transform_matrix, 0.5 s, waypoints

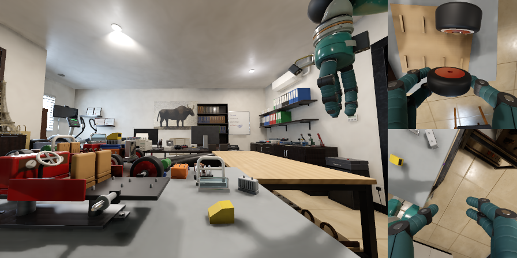R 392 -348 216, 0 0 -100, 35 -94 0, 48, tips 0 -33 145, 12 32 147, -12 32 147. L 519 603 97, -1 0 -100, -92 38 1, 51, tips 0 35 144, 12 -43 147, -12 -23 144. Base. Camera 178 -14 154, 99 -16 7, -16 -99 0
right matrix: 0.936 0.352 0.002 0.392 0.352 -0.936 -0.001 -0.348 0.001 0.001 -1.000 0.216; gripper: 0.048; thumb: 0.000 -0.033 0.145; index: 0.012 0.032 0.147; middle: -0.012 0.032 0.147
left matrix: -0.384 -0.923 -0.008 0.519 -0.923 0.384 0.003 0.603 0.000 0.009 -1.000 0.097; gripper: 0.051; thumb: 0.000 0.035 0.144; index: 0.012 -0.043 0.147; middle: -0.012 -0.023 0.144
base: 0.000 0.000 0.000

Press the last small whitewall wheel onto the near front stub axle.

right index: 0.012 0.032 0.146; middle: -0.012 0.032 0.146
left matrix: -0.808 -0.589 -0.009 0.522 -0.589 0.808 0.005 0.550 0.004 0.010 -1.000 0.157; gripper: 0.036; thumb: 0.000 -0.001 0.131; index: 0.012 0.000 0.135; middle: -0.012 -0.013 0.142
